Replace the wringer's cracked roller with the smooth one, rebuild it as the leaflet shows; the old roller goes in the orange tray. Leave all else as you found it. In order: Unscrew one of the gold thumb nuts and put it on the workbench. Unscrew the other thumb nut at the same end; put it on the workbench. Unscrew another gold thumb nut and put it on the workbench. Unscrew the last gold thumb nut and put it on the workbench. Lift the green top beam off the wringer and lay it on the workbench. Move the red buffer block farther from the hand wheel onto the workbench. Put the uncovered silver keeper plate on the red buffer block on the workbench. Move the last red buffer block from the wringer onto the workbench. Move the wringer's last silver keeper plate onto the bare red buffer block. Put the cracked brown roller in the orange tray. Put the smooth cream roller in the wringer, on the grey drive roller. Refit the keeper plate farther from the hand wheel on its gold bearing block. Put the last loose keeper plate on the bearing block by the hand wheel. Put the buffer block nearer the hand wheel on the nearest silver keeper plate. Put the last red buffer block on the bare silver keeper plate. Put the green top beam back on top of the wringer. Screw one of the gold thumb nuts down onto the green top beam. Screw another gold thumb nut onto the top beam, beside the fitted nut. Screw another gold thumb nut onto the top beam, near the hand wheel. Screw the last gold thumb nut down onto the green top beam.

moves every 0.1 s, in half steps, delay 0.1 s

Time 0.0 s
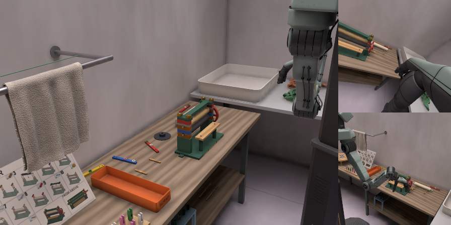C523 R654636647500600500447500585115t519487648i527625649m505626650r484626645e642636570

hold
R500496500
R500484500e500486500
R500470500e498470499
R500458500e500458500
R499450497e501454503
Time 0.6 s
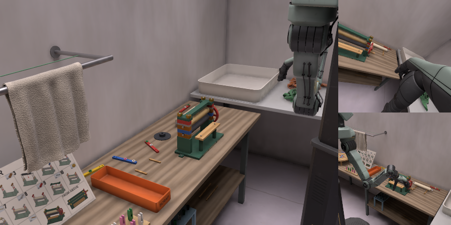C523 R654629647500600500447500585115t519487648i527625649m505626650r484626645e643631570

R500448500e502454505
R500454500e501458503
R500460500e500460500
R500462500e498460499
R500460500e500460500
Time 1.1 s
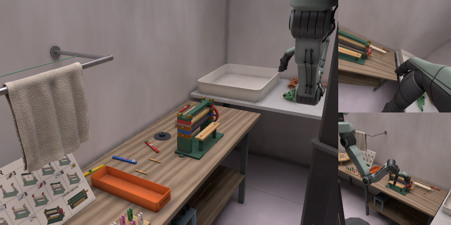C523 R654618647500600500447500585115t519487648i527625649m505626650r484626645e643621571

R500462500e500462500
R500464500e498462499
R500462500e499462497
R498464499e499462497
R498472499e496466492
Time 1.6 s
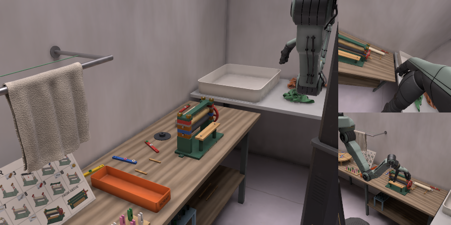C523 R654607647500600500447500585115t519487648i527625649m505626650r484626645e643610571

hold
R500498500
hold
hold
hold
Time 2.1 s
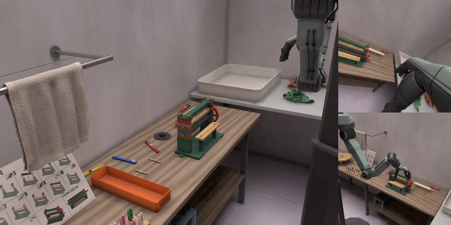C523 R654605647500600500447500585115t519487648i527625649m505626650r484626645e642606570

hold
B500500497
B500500490
B500500481
B500500472
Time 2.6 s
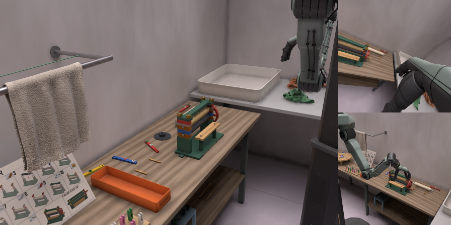C523 R656605647500600500449500586115t519487648i527625649m505626650r484626645e643606570

R503498499 B500500465
R503498497 B500500458
R503500499 B500500452
B500500447
B500500442
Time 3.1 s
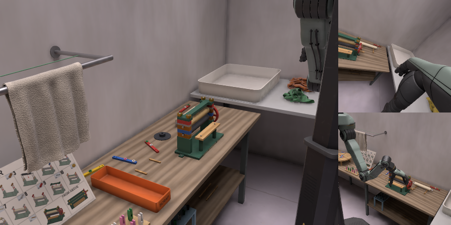C523 R682605638500600500464500593115t519487648i527625649m505626650r484626645e655606565

B500500438
R501498498 B500500436
B500500435
B500500434
B500500434
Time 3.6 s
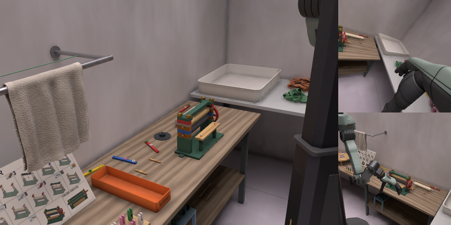C523 R710605622500600500486500599115t519487648i527625649m505626650r484626645e667605557

B500500436
B500500440
B500500444
B500500448
B500500454
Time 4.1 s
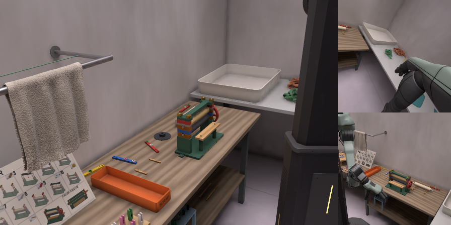C523 R736605599500600500509500600115t519487648i527625649m505626650r484626645e679605545

B500500461
R499500502 B500500468
B500500476
R497500501 B500500484
R497500503 B500500493
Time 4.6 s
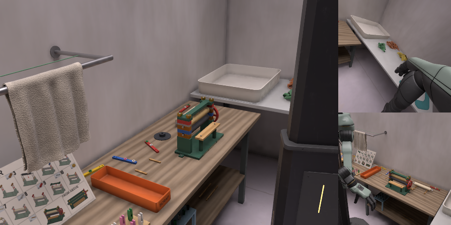C523 R747605584500600500522500598115t519487648i527625649m505626650r484626645e685605537

B503500502
B510500512
B519500524
R499502508 B527501535
B535501544
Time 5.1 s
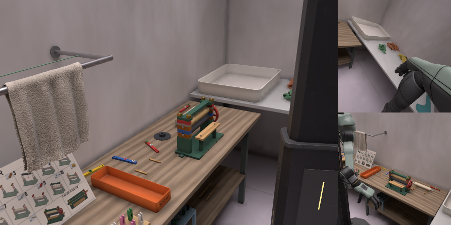C523 R743604597500600501516499599115t519487648i527625649m505626650r484626645e684606547

B541502549
B546502556
R497498501 B550503560
B551503561
R497500503 B551503561
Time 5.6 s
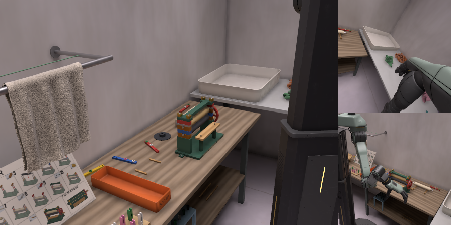C523 R723605647500600500494500600115t519487648i527625649m505626650r484626645e676606585

R497500501 B549503559
B546503555
B541502549
B536502542
B528501534
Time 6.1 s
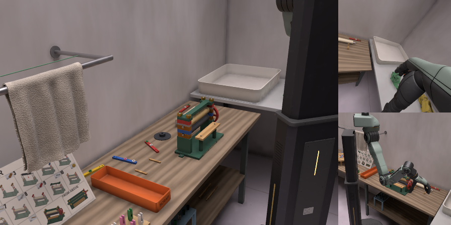C523 R696605686500600500476500597115t519487648i527625649m505626650r484626645e663606613

B520501523
R505498493 B511501512
hold
hold
hold
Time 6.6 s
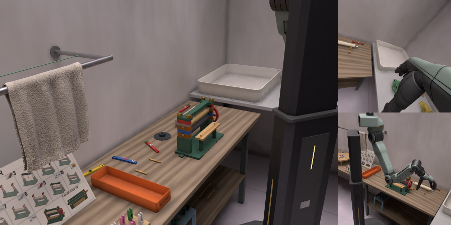C523 R687605697500600500470500595115t519487648i527625649m505626650r484626645e656606625

R500500500
hold
hold
hold
hold
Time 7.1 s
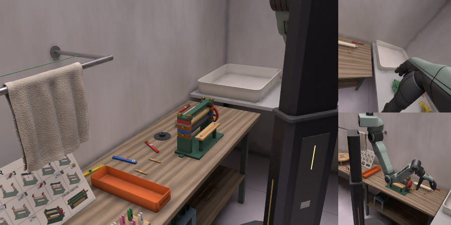C523 R687605697500600500470500595115t519487648i527625649m505626650r484626645e657606625

hold
hold
Rm500499500
Ri498500500m500486501r500492501
Ri495500500m500449485r500462497
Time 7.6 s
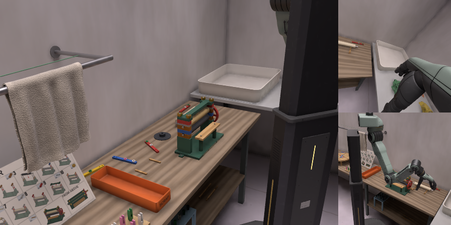C523 R687605697500600500470500595115t519487648i527625649m505625650r484626645e657606625

Ri494500499m502433456r502429468
Ri495500499m503451448r502439444
Rm502481463r504470443
Rr501494468
Rm500499493
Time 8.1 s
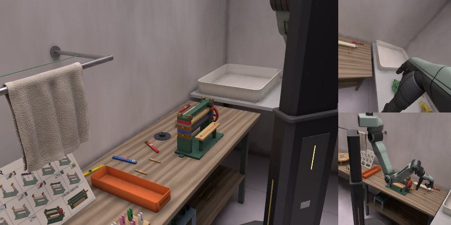C523 R687605697500600500470500595082t520487647i520625648m508552595r486549583e657606625

Rm500500495
Rr500500499
hold
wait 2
R466504514501492503500t500502501i500491502
R425510527502484505500t500505501i500488502
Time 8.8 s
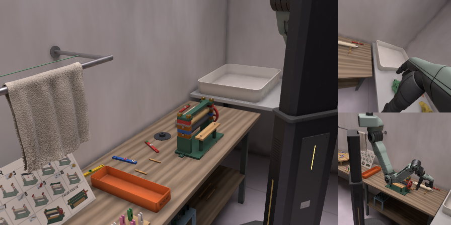C523 R687605697500600500470500595083t520487647i520625648m508552590r486548580e657606625

R386516537504476508500t500508501i500487501
R359518540506470508500t500510501i500489500
R343520532505466510500t500509500i500490500
R336520522504466512500t500507499i500490500
R334520510504464514500t500506499i500490500
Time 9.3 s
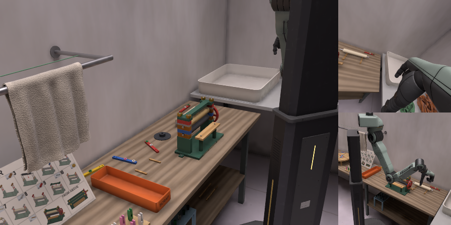C523 R650609706492600502446494584059t520500649i520604650m508552590r486548580e640611627

R332522497503464516500t500508500i500489500
R332522484503464516500t500509500i500489500
R333522474501462515500t500510500i500489500
R338524461499462516500t500511500i500495500
R342524450499462516500t500511500i500495500
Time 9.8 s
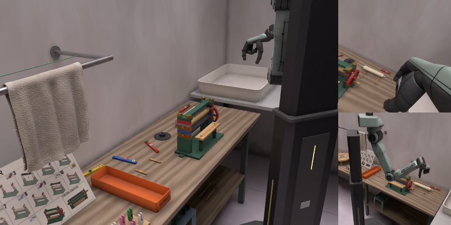C523 R604615702480598499422485560037t520513649i520587650m508552590r486548580e624616622

R346524436499460516500t500511500
R351524423496460518500t500505500i499500500
R357524410494460517500t500502499i500495499m500500499r500500499
R365524400494460517500t500501500i500499500m500501500r501500500
R379524392493460514500t500504500m500500501r501500500
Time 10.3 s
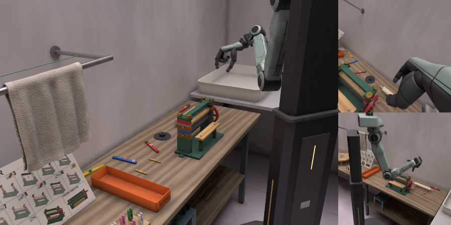C523 R567621684470595487408476532025t520524649i520584650m508552589r486548580e614620613

R392524391491460514500t500503500i500499500m500500501r499500500
R416520401492466512500t500507499i500493499m500500498r499500498
R441516420492474510500t499500500i499500500m500501500r499500500
R469510455495486507500t499500500m500500501r500500501
R490504486t500499500
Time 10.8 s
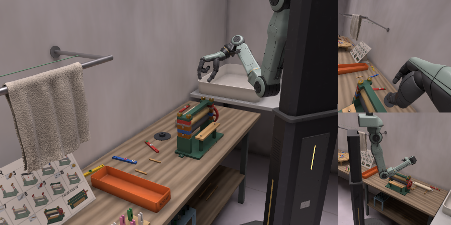C523 R539627655468590470406467501019t519529648i520581650m508553589r486548579e609623602

hold
Ri500501500
hold
hold
R516498514506526483500
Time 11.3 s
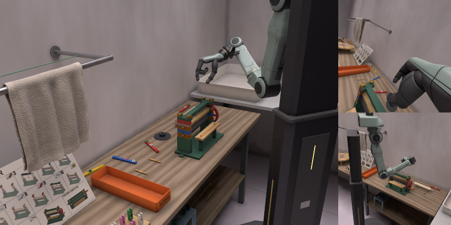C523 R539627655467589469406466501020t519529648i520584650m508552590r486548580e609623602

R530496529513554469500
R531496528514560465500
R526496522514556467500
R522498522513552469500
R519500526512550470500
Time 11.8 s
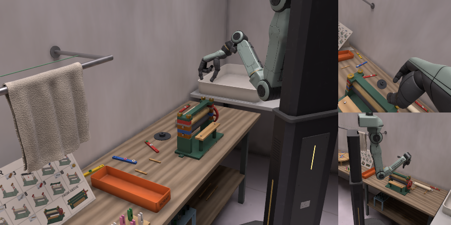C523 R546627662484598491410489542020t519529648i520584650m508552590r486548580e610624593

R521502526512546472500
R519500519509532480500
hold
hold
hold
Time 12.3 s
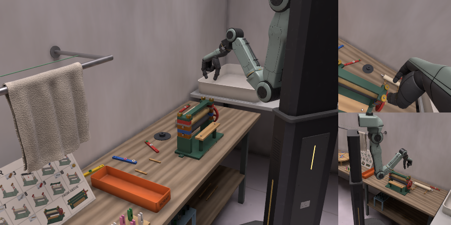C523 R551628667500600500424500565020t519529648i520584650m508552590r486548580e609624592

R506514519500534500500
R513528536500568500500
R512536532500576500500
R508540520501576498500
R504540514503576499500
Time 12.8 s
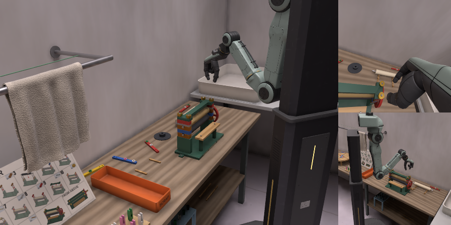C523 R553634673500600499461501592020t519529648i520584650m508552590r486548580e610624589

R501540509503576499500
R502540507500576500500
R501542504500576500500
R501544504501576498500
R501550503501576498500
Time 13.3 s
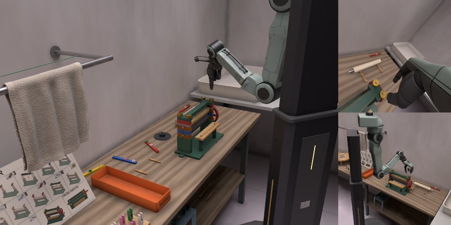C523 R554645675499600500532501595020t519529648i520584650m508552590r486548580e604624592

R499556502500576500500
R499538502500552500500
R499512502501520498500
hold
R503500499
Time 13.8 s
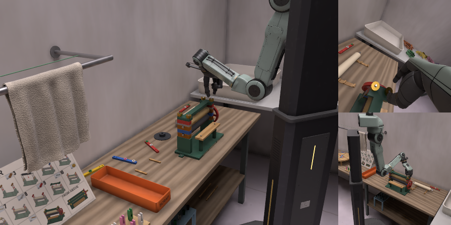C523 R554654676500600501571499571020t519529648i520584650m508552590r486548580e598622597

hold
hold
R499508496
R501520492
R500532494
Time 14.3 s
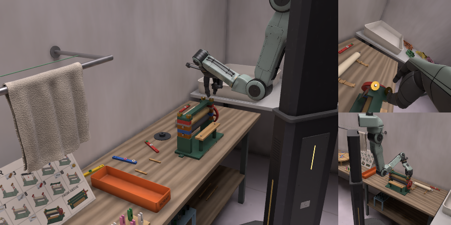C523 R554655675500600500570499571020t519529648i520584650m508552590r486548580e598622597

R499538497
R500528500
R500510500
hold
hold
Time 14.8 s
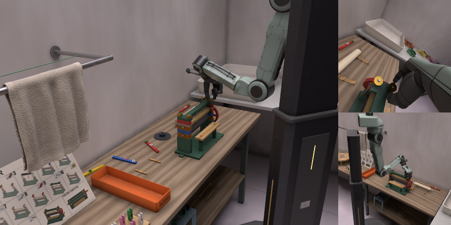C523 R554662674500600500570499571020t519529648i520584650m508552590r486548580e600623595

hold
Rt500501500i500498500
Rt500504500i500495500
Rt500507500i501492500
Rt500509500i501495500
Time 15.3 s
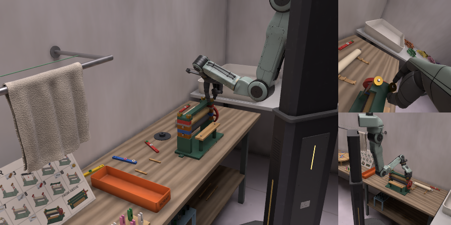C523 R554662674500600500570499571016t520531648i520580650m508552590r486548580e600623595

Rt500503500i501495500
Rt501507498i501490497m500500499r500500499
Rt503528489i505469487m500500497r500500497
Rt506547477i510453474m500499496r500500496
R500500500500494500500t507551472i511449469m500500496r500500496
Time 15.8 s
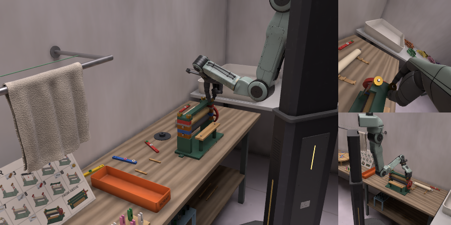C523 R554662674500600500570500571008t520537648i521575649m508552587r486549577e600623595

R500498500500462500500t507552472m500500496r500500497
R500498500500430500500t508551472i511449469m500500496r500500497
R502498501499420502500i511448468m500500496r500501497
R502498501499422502500t511548474i510449469m500500496r500501497
R502498501500426500500t511547475i510450471m500500496r500501497
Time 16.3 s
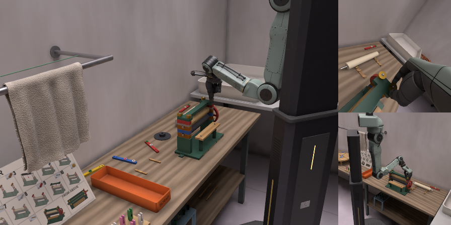C523 R554662674500600499521501598006t516539647i522576649m508552581r486549572e611625586

R502498501502432501500
R502498501501438503500t512546476m500501497r500501497
R502498501501450503500
R500498500502472501500
R500498500500492500500
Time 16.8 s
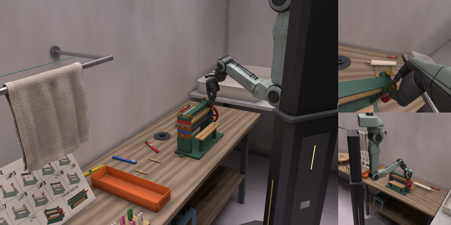C523 R554662674500600501472500596007t518539647i521576649m508553576r486551568e617625579

hold
Rt511547475m500501499r500501499
hold
hold
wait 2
Rt507531488i506467487
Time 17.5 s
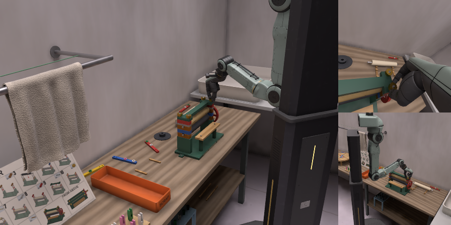C523 R554662674500600500472500596007t518539647i521576649m508554575r486552567e617625579

Rt501505499i501494499
R501498498t500499500i501500500
Ri500501500
Ri500500499
Rt500500499i500500499
